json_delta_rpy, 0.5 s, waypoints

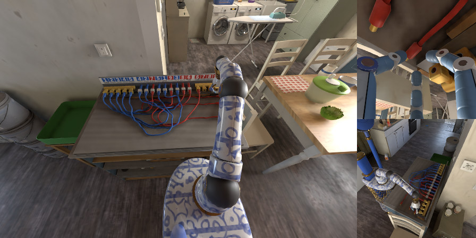R 685 -200 62, 12 -22 -97, 98 18 8, 35, tips 0 -26 147, 22 12 146, -22 13 146. Base. Head -4 53. Camera 14 146 650, 60 -4 -80, -7 -100 0

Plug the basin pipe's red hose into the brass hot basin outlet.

{"arm": {"position": {"x": 3.1, "y": -2.3, "z": -32.5}, "rotation": {"roll": 0.0, "pitch": 0.0, "yaw": 2.0}, "grip": 0.25, "thumb": {"thumb_x": 0.0, "thumb_y": -0.1, "thumb_z": 0.0}, "index": {"index_x": 0.3, "index_y": 0.3, "index_z": 0.1}, "middle": {"middle_x": 0.4, "middle_y": 0.2, "middle_z": 0.0}}, "base": {"forward": 0.0, "left": -0.1, "turn_left": 0.0}}
